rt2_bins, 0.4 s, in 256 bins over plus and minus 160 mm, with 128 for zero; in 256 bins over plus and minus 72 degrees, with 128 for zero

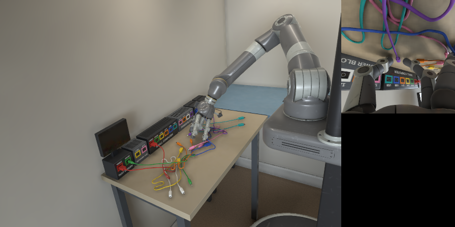R 589 5 26, 36 45 -82, -73 69 5, 25, tips 0 -25 176, 30 123 158, 0 23 178, -30 121 160. Base. Camera -143 940 653, 63 -67 -40, -76 -64 -13

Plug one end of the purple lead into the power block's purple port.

0 128 128 132 128 128 128 220 128 131 127 128 126 129 128 124 127 128 127 129 128 128 128
